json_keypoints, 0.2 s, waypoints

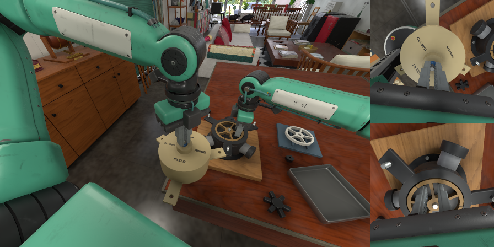R 603 42 139, 0 0 -100, -98 -19 0, 20. L 354 161 276, 0 0 -100, 87 -50 0, 9. Base. Camera 130 40 557, 66 34 -67, 46 -89 0
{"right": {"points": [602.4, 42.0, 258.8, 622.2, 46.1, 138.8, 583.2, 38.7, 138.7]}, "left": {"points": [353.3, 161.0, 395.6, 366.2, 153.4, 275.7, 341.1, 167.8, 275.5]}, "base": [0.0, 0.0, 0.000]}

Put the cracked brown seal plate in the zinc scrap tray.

{"right": {"points": [602.4, 41.8, 259.2, 622.2, 46.0, 139.3, 583.2, 38.6, 139.1]}, "left": {"points": [353.2, 160.7, 397.6, 362.3, 155.4, 277.7, 344.9, 165.4, 277.6]}, "base": [0.0, 0.1, 0.000]}
